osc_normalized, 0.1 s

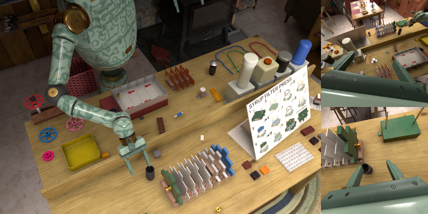R 514 -522 125, 56 -31 -77, -47 -88 2, 67. L 377 187 451, 59 -58 -56, -80 -52 -30, 110. Base. Camera 832 -943 1185, -30 55 -78, 88 48 1

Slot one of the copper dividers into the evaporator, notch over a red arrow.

[-0.028, 0.080, 0.015, 0.009, 0.019, 0.041, -0.22, 0.000, 0.000, 0.000, 0.000, 0.000, 0.000, -1.00, 0.000, 0.000, 0.000]
